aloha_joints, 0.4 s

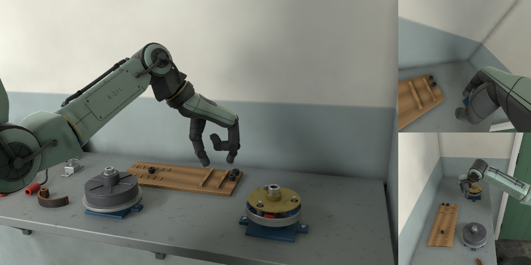R joints 26 4 105 -27 -81 43, 500 -298 121, 1 -3 -100, 31 -95 4, 21, tips 20 28 149, 20 84 150, 8 53 89, -13 48 79. Torso joints 818. Base. Camera -351 -447 493, 92 20 -34, 20 -98 -5
[0.462, 0.076, 1.831, -0.472, -1.408, 0.746, 0.18, 0.020, 0.028, 0.149, 0.020, 0.084, 0.150, 0.008, 0.053, 0.089, -0.013, 0.048, 0.079, 0.818, 0.000, 0.000, 0.000]

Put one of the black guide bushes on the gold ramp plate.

[0.177, 0.157, 1.665, -0.614, -1.519, 1.092, 0.18, 0.020, 0.028, 0.149, 0.020, 0.083, 0.150, 0.008, 0.053, 0.090, -0.013, 0.048, 0.079, 0.818, 0.000, 0.000, 0.000]
